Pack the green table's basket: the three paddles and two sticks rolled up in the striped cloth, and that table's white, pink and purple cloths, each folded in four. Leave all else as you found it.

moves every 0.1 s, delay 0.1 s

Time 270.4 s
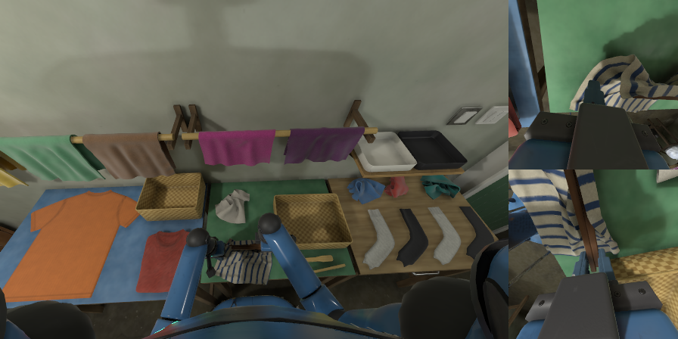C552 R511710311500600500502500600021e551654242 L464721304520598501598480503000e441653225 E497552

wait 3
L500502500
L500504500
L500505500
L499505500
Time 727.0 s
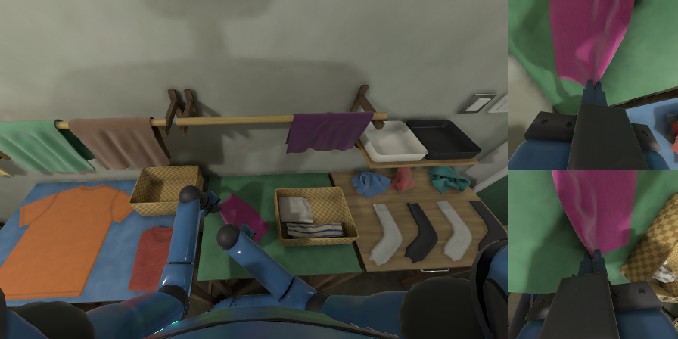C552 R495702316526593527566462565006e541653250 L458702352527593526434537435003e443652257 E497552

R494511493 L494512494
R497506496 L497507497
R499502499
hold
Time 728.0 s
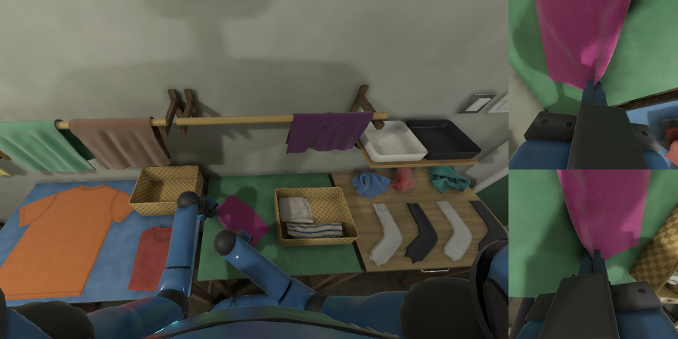C552 R492707313526593527566463565006e541653250 L456707350527593526434537435003e443652254 E497552

hold
hold
hold
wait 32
R501499501499500500510 L500499500501499501510
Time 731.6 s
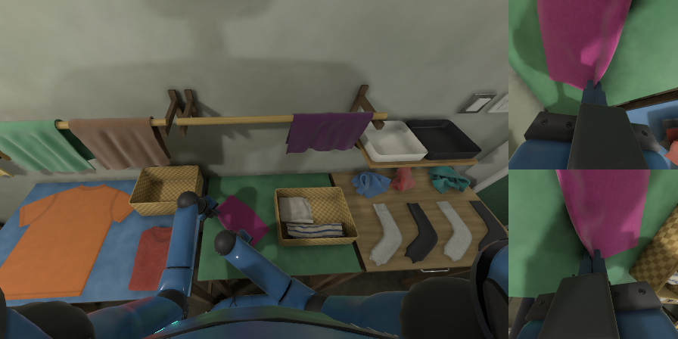C552 R492707313526593527566463565006e541653250 L456707350527593526434537435003e443652254 E497552

R501499502499500500509 L501498501502498502512
R502499502 L502498502503498503500
R502498502500500501514 L502498502503498503510
R502498501499500501500 L502498501503498503500
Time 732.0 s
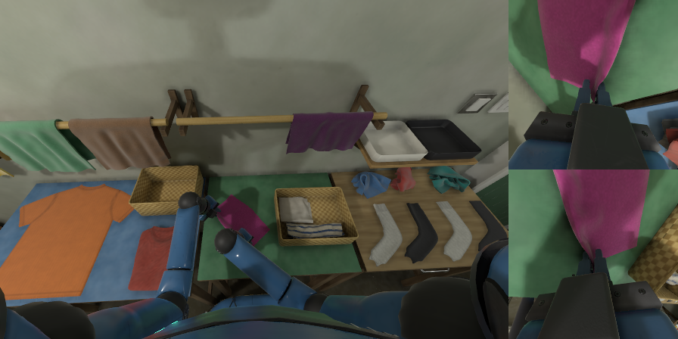C552 R493707314526593526566463566016e541653250 L456707350523593530435538434015e443653253 E497552

R501498500499499500506 L501497501503498503500
R499497500499499501500 L499497500503498503500
R498496499499500501500 L498497498503499503500
R498495497498500501500 L497496497502499503500
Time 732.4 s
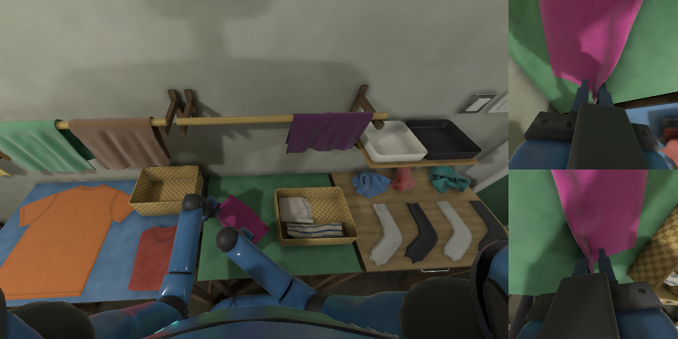C552 R493706314525594525566465567021e541653250 L456706351518592534435538434020e443653250 E497552

R496495495498500502500 L496495496502499502503
R495495494 L495496494
R494496494499500501500 L494497493501499501500
R493496493498500502500 L494496494
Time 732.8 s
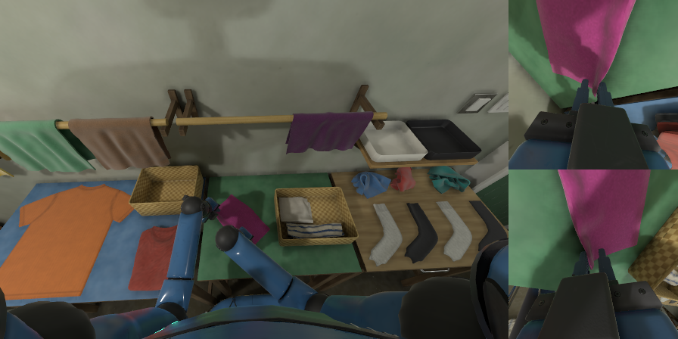C552 R491704312523595523566468568021e541653250 L455704349515592537435537434020e443653247 E497552

R493496493498500502500 L493496493
R495495494498500501500 L494495494
R496493496498500502504 L496494496500500501503
R499490499497500503500 L499490499498500502500
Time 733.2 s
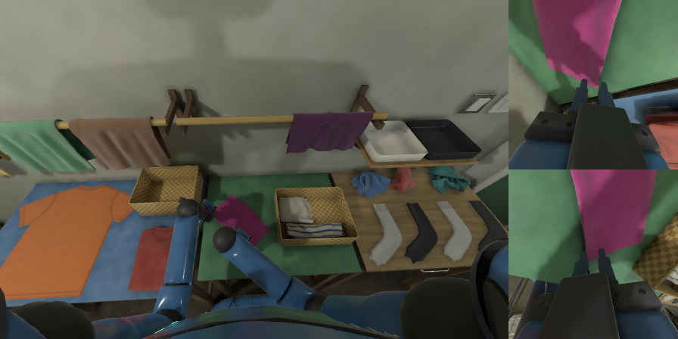C552 R488702310520596520567471568021e541653251 L452702346514591538435538434023e443654244 E497552

R502488502497500503509 L501487500495500503504
R502486503497500503500 L502486502494501503500
R502487502497500503500 L502487502494501503500
R502492502 L501492501496500502500
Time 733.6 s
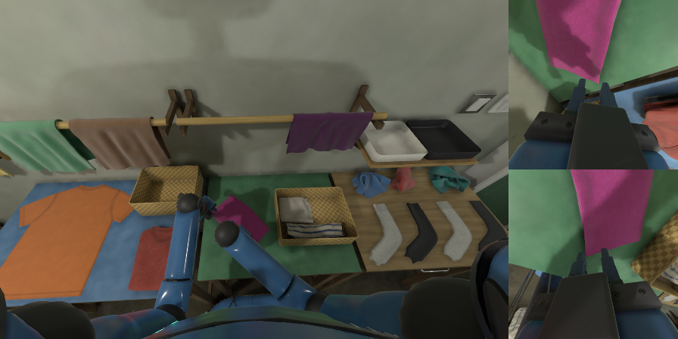C552 R488697310516597516568478570030e541653251 L452697346511594533433531433030e443653247 E497552

hold
hold
hold
hold
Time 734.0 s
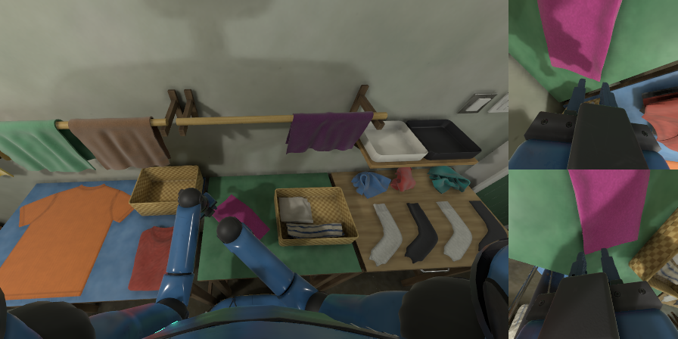C552 R489695310514598515569480570030e541653251 L452695346509595530433527431030e444653250 E497552

hold
R502499504499496501500 L503499499499497499500
R505499507499492502503 L506498497498493497503
R508499509499490502500 L507498496497491497500
